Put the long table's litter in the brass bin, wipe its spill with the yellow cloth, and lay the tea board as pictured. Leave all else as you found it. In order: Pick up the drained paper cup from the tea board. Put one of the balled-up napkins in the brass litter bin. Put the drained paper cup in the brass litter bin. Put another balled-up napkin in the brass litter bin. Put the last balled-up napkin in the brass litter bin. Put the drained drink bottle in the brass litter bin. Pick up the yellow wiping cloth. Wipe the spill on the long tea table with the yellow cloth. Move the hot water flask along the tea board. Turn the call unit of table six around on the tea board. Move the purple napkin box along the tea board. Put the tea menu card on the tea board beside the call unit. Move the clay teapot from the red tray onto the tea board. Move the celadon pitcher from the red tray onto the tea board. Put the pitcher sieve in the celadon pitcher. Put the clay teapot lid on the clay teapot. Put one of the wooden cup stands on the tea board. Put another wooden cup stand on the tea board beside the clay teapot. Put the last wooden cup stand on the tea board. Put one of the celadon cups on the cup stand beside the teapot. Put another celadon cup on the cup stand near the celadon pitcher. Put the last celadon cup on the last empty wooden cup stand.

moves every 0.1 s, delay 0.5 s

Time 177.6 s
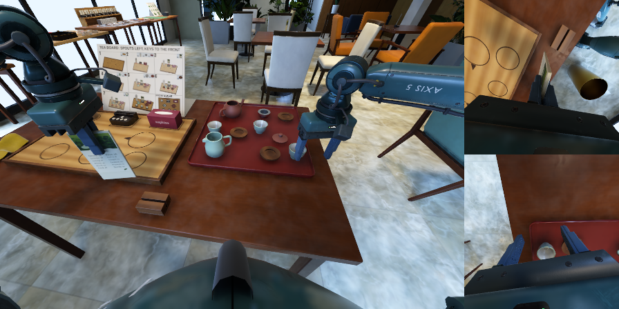C545 R556588333500600500400500495074e612527282 L422568324501600500514500401004e374524267 E500543

L478496511500493500500
L487497507500496501500
L492498505500498501500
L496499503
L498500501500499500500
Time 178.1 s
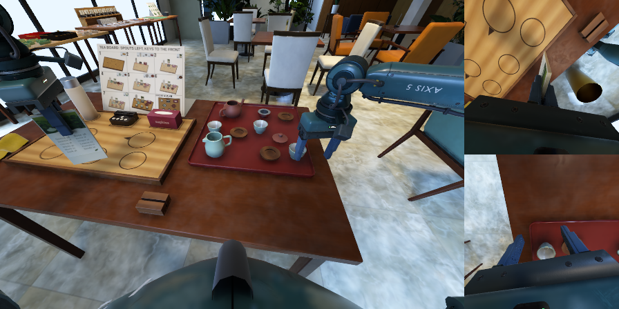C545 R556588333500600500400500495074e612527282 L401563334501600500537500407004e374524266 E500543

hold
hold
hold
B501501497
B502505487
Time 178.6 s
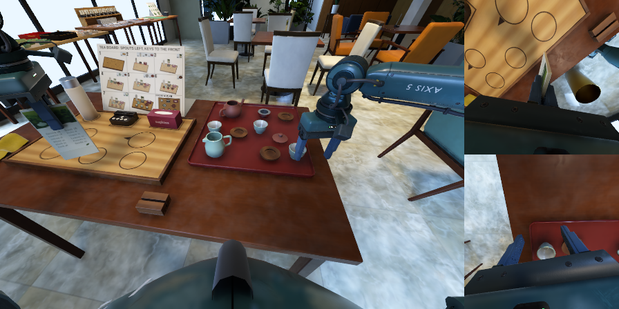C545 R556588333500600500400500495074e612527282 L397563337500600500541500409004e375523267 E500543

B504510474
B506514461
B508518449
B509522440
B511524432
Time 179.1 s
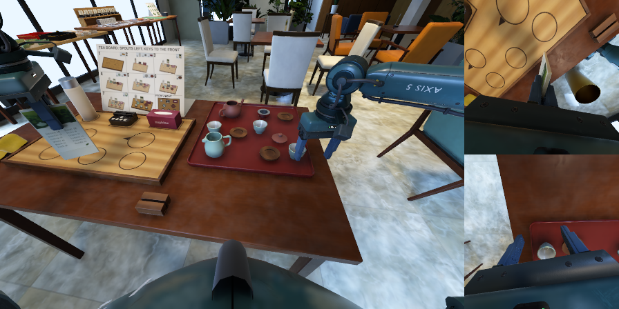C545 R556588333500600500400500495074e612527282 L397563337500600500541500409004e375523267 E500543

B512525428
B512526426
B512526427
B511524431
B510522437
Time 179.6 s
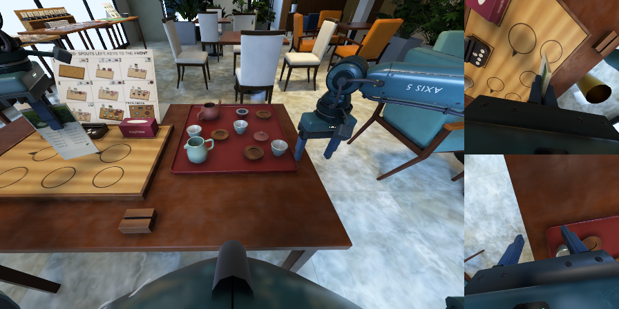C545 R557588333500600500400500495074e612527282 L397563337500600500541500409004e375523267 E500543

B509519447
L500499500 B507515458
B504511470
B502506483
hold
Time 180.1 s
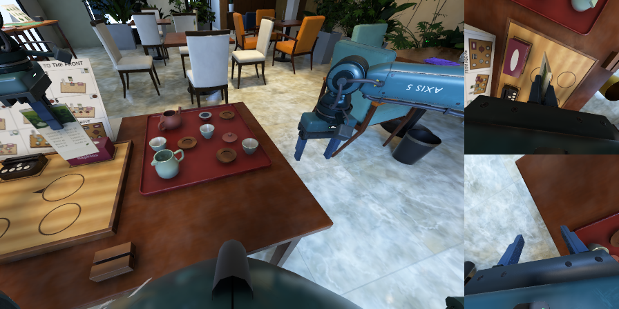C545 R556588333500600500400500495074e612527281 L397563337500600500541500409004e375523267 E500543

hold
hold
hold
hold
L479497494
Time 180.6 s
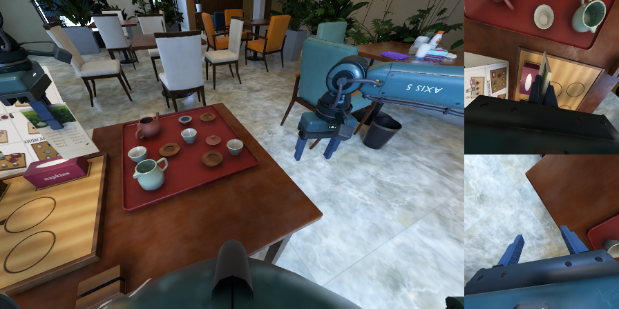C545 R556588333500600500400500495074e612527282 L397563337500600500541500409004e375523267 E500543

L458495488
L450495486
L451496487
L451497487
L450499486
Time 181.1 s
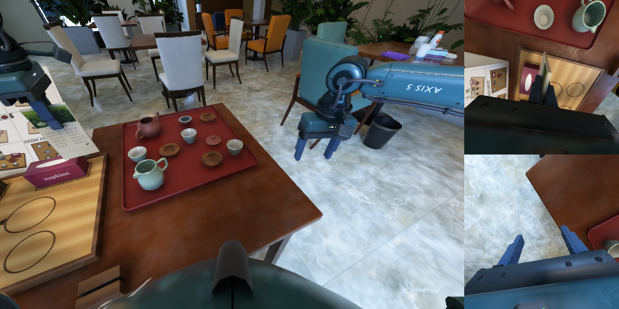C545 R556588333500600500400500495074e612527282 L393562336499600500541500409004e374524265 E500543

L451501486
L452503487499501500500
L451506487e500500496
L452508487e500499499
L452509487e502499501
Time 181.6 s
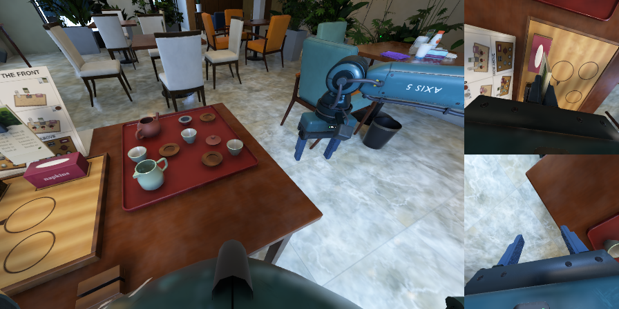C545 R556588333500600500400500495074e612527282 L366560329500600500541500409004e370528258 E500543

L454511488
L466512492
L481513496
L492511498
L497509499
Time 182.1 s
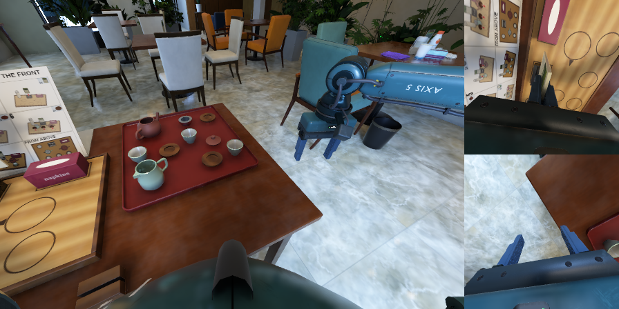C545 R556588333500600500400500495074e612527282 L339564322501600500540499409004e369529257 E500543

L499505500
L500502501
hold
hold
L500500500
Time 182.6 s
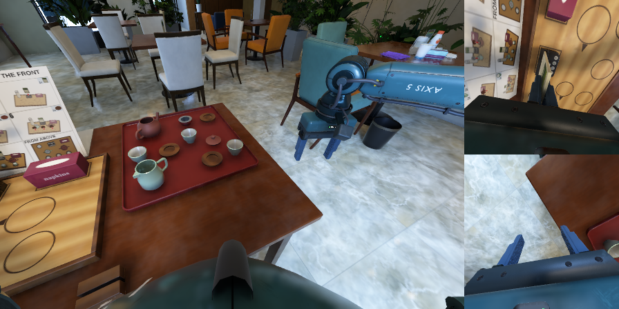C545 R556588333500600500400500495074e612527282 L329570320500600500540499409004e370530259 E500543

hold
hold
hold
hold
hold
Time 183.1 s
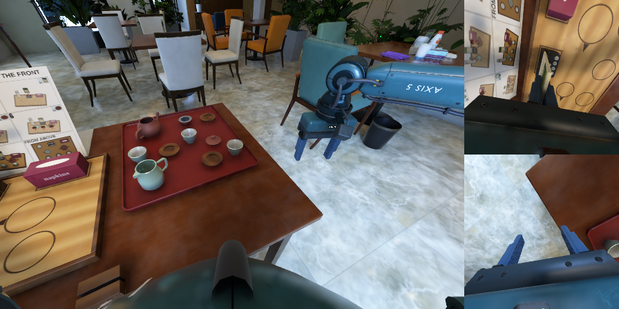C545 R556588333500600500400500495074e612527282 L329571320500600500540499409004e370530259 E500543

hold
L501502498501501500500
L502505497
L501506498
L500506499500501500500
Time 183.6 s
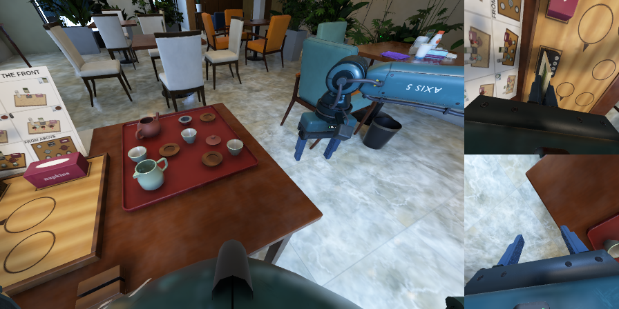C545 R556588333500600500400500495074e612527282 L329571320500600500540499409004e370530259 E500543

L500507499
L500507500
L500508500
L499509500
hold
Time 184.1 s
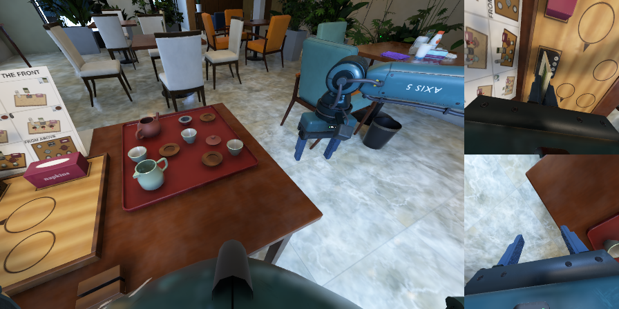C545 R556588333500600500400500495074e612527282 L329573319500600501539500408004e369532256 E500543

hold
L499503500
L499498500
L499495500
L500494500
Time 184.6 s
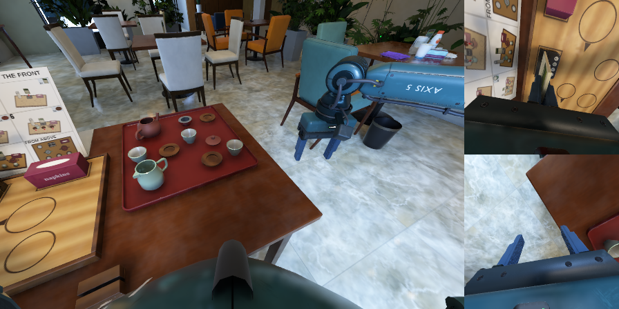C545 R556588333500600500400500495074e612527282 L329574319499600501539501408004e368532256 E500543

L501495500
L500497500
hold
L500499500
hold
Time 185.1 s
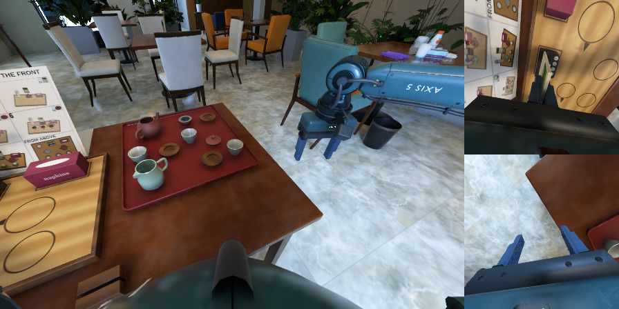C545 R556588333500600500400500495074e612527282 L329572319500600501539500408004e369531257 E500543

hold
hold
hold
hold
hold
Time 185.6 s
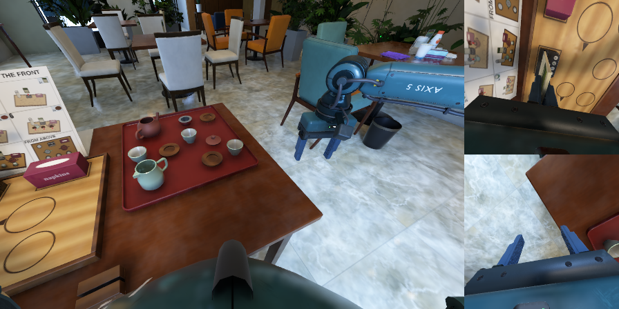C545 R556588333500600500400500495074e612527282 L329571319500600500539500408004e369531257 E500543

hold
L500502500500499500500
L499505500
L499506500500499500500
L500506500
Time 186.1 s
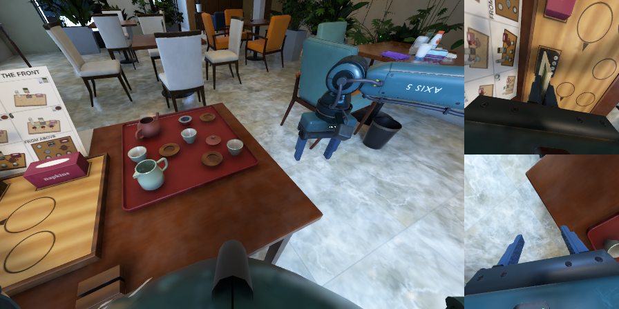C545 R556588333500600500400500495074e612527282 L329571319500600501539500408004e369531257 E500543

L500506500
L500506500
L500508500
L500509500
hold
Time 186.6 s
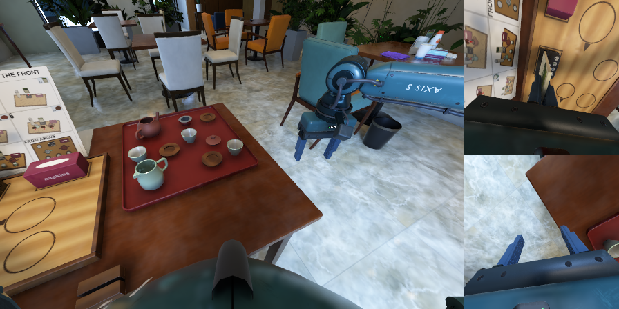C545 R556588333500600500400500495074e612527282 L329573319500600500540500408004e369532257 E500543

hold
L499504500
L499499500
L500496500499500500500
L500494500
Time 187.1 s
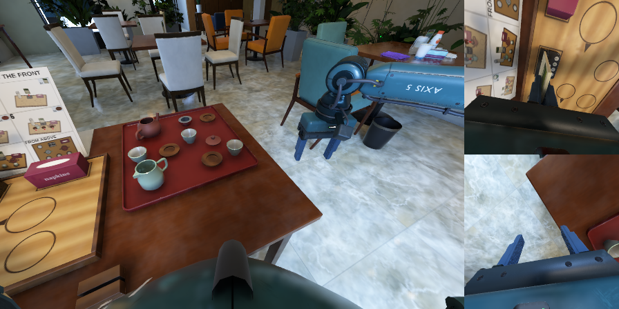C545 R556588333500600500400500495074e612527282 L329574319500600501540501408004e368532256 E500543

L501495500
L500497500
hold
hold
L500499500
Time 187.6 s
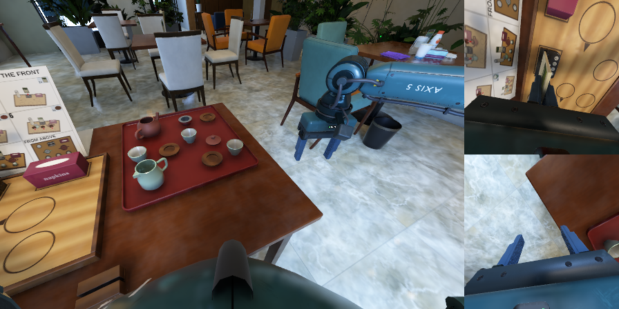C545 R556588333500600500400500495074e612527282 L329572319500600500540500408004e369532257 E500543

hold
hold
hold
hold
hold
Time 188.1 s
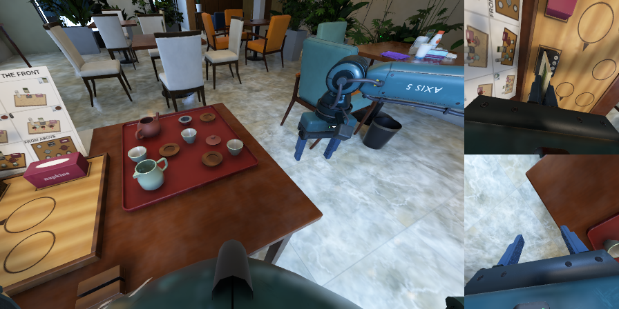C545 R556588333500600500400500495074e612527282 L329571319500600500540500408004e369531257 E500543

hold
hold
hold
L500502501
L500505502500501500500
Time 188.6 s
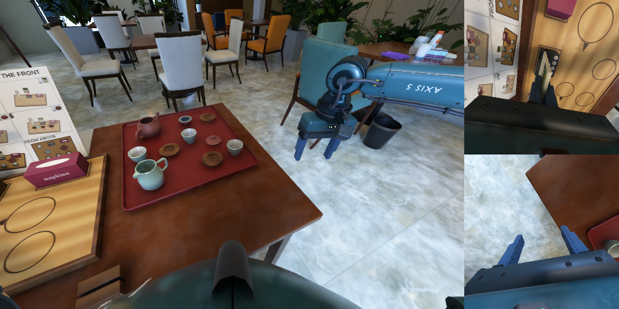C545 R556588333500600500400500495074e612527282 L329571319500600500540500408004e369531257 E500543

L500506501
L501506500
L501506500
L500506500
L499508500
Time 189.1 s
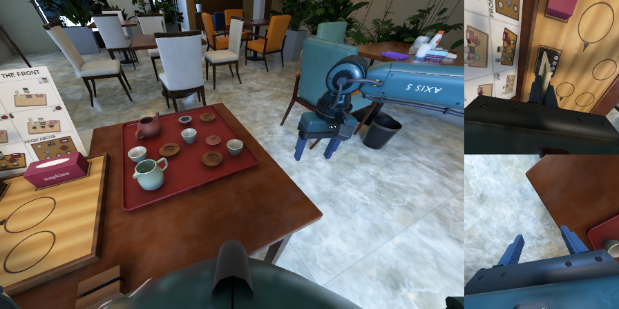C545 R556588333500600500400500495074e612527282 L329572319500600500540500408004e369531257 E500543

L499509500
hold
hold
L499504500
L499498500
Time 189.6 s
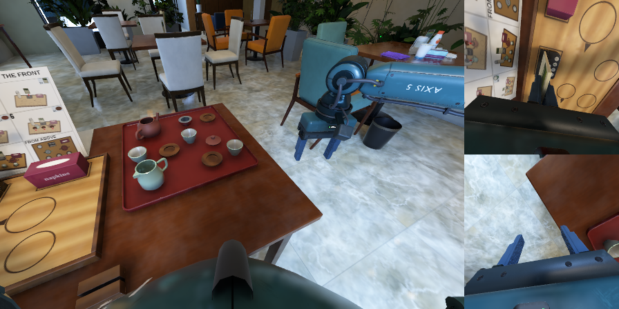C545 R556588333500600500400500495074e612527282 L329573320500600501539501408004e368532257 E500543

L500495500
L500494499
L500495500
L500497500
hold
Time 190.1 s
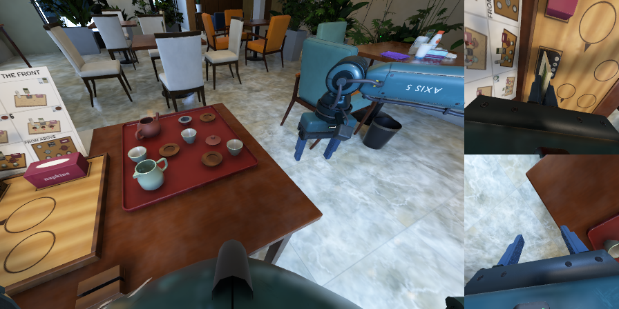C545 R557588333500600500400500495074e612527282 L329573319500600500539500408004e369532257 E500543

hold
hold
hold
hold
hold
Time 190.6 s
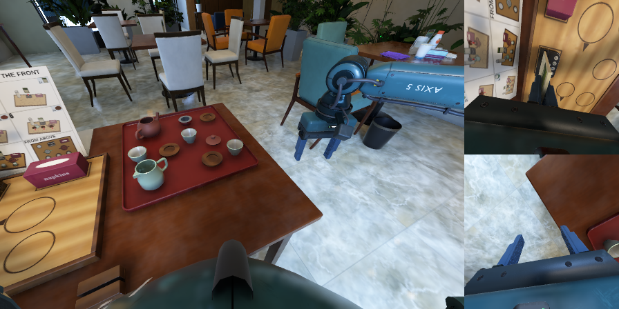C545 R556588333500600500400500495074e612527282 L329571319500600500539500408004e369531257 E500543

hold
hold
L500502499
L500504499500500499500
L500505499
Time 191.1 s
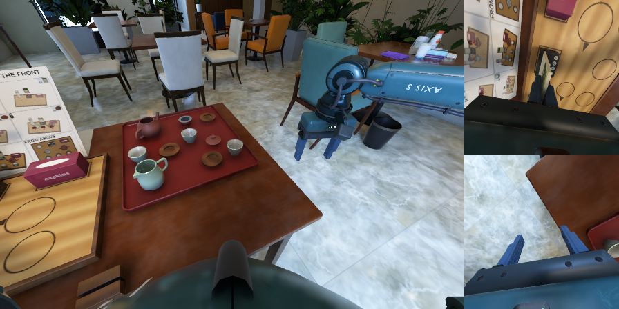C545 R556588333500600500400500495074e612527282 L329571319500600500539500408004e369531257 E500543

L500506500
L500506500
L500506499
L501504500
L501503500
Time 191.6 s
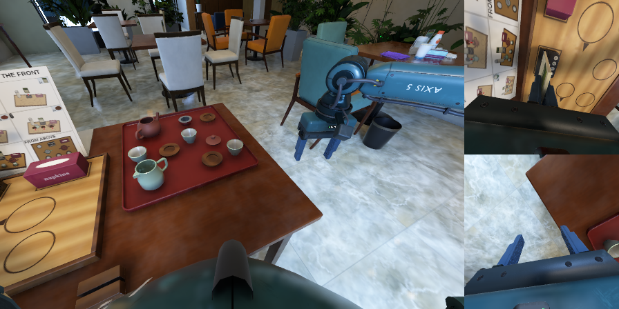C545 R556588333500600500400500495074e612527282 L329573319501600500539500408004e369532257 E500543

hold
hold
hold
L500503500
L500506500
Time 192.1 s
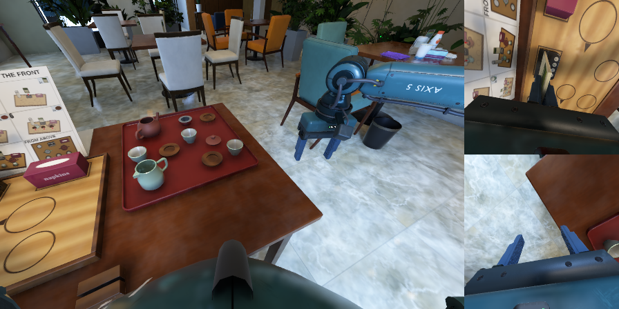C545 R556588333500600500400500495074e612527282 L329575319501600500539500408004e368533256 E500543

L500506500
L500504500
L500502500
L500501500500500500523
hold
